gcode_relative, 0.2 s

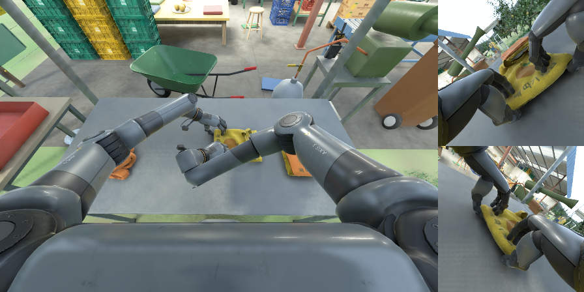R 463 6 24, 19 -20 -96, 61 -74 27, 35, tips 17 21 124, 26 72 124, 6 72 124, -15 73 121. L 591 9 24, -1 -27 -96, 5 96 -27, 37, tips 17 -20 123, 26 -73 124, 6 -74 124, -15 -72 121. Base. Head 0 58. Camera 118 1 649, 53 0 -85, 0 -100 0

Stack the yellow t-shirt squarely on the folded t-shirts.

T1 G91 G1 X1.7 Y-1.8 Z-0.6 A0.0 B0.0 C0.0 S26.9
T1 M100 (thumb) 0.0 2.6 -0.1
T1 M100 (index) -0.2 -2.6 0.0
T1 M100 (middle) 0.0 -3.0 0.0
T1 M100 (ring) 0.3 -4.0 0.0
T2 G91 G1 X0.1 Y-2.8 Z-0.6 A0.0 B0.0 C0.0 S30.9
T2 M100 (thumb) 0.0 -1.1 -0.1
T2 M100 (index) -0.2 2.5 0.0
T2 M100 (middle) 0.0 2.5 0.0
T2 M100 (ring) 0.1 1.7 0.0
